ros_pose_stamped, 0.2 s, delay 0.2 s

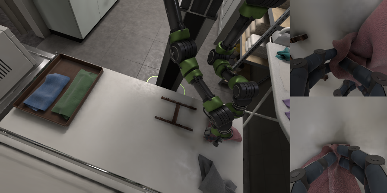R 551 287 873, -1 -2 -100, -22 -98 2, 1, tips 0 -12 145, 12 6 147, -12 6 147. L 441 288 912, 7 -32 -94, 39 88 -27, 0, tips 0 8 142, 12 -10 146, -12 -9 145. Base. Camera 862 -57 1628, -48 -8 -87, -32 94 9
right_pose: {position: {x: 0.5513, y: 0.2865, z: 0.8727}, orientation: {x: 0.994, y: -0.109, z: -0.002, w: 0.011}}
right_gripper: {position: 0.0007}
right_thumb: {thumb_x: 0.0000, thumb_y: -0.0119, thumb_z: 0.1451}
right_index: {index_x: 0.0115, index_y: 0.0057, index_z: 0.1468}
right_middle: {middle_x: -0.0115, middle_y: 0.0061, middle_z: 0.1471}
left_pose: {position: {x: 0.4407, y: 0.2875, z: 0.9119}, orientation: {x: 0.191, y: 0.967, z: -0.153, w: 0.066}}
left_gripper: {position: 0.0001}
left_thumb: {thumb_x: 0.0000, thumb_y: 0.0077, thumb_z: 0.1424}
left_index: {index_x: 0.0115, index_y: -0.0098, index_z: 0.1455}
left_middle: {middle_x: -0.0115, middle_y: -0.0092, middle_z: 0.1455}
base: {forward: 0.0000, left: 0.0000, turn_left: 0.000}

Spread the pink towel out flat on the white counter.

right_pose: {position: {x: 0.5509, y: 0.2781, z: 0.9046}, orientation: {x: 0.992, y: -0.127, z: -0.003, w: 0.011}}
right_gripper: {position: 0.0000}
right_thumb: {thumb_x: 0.0000, thumb_y: 0.0040, thumb_z: 0.1384}
right_index: {index_x: 0.0115, index_y: -0.0068, index_z: 0.1406}
right_middle: {middle_x: -0.0115, middle_y: -0.0070, middle_z: 0.1407}
left_pose: {position: {x: 0.4423, y: 0.2942, z: 0.9297}, orientation: {x: 0.210, y: 0.967, z: -0.131, w: 0.064}}
left_gripper: {position: 0.0000}
left_thumb: {thumb_x: 0.0000, thumb_y: 0.0002, thumb_z: 0.1394}
left_index: {index_x: 0.0115, index_y: -0.0010, index_z: 0.1421}
left_middle: {middle_x: -0.0115, middle_y: -0.0014, middle_z: 0.1423}
